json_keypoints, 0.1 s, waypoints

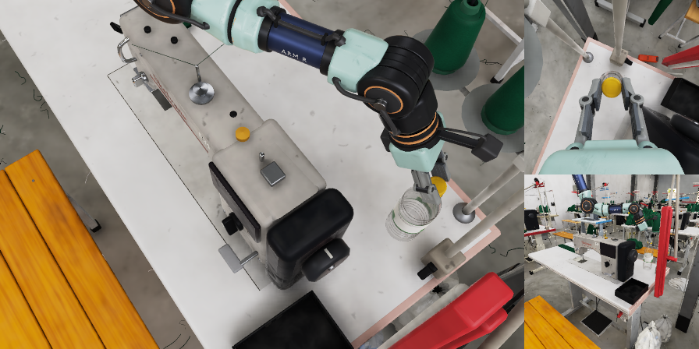R 476 229 998, 45 22 -87, 44 -90 0, 30. Base. Camera 552 -144 1705, -31 22 -92, 59 81 0
{"arm": {"points": [422.2, 202.7, 1102.2, 465.3, 251.3, 998.3, 487.3, 206.4, 998.5]}, "base": [0.0, 0.0, 0.000]}

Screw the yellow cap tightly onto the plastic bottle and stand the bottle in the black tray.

{"arm": {"points": [436.5, 173.8, 1173.2, 485.6, 208.7, 1068.9, 494.3, 190.7, 1068.9]}, "base": [0.8, -0.6, 0.000]}
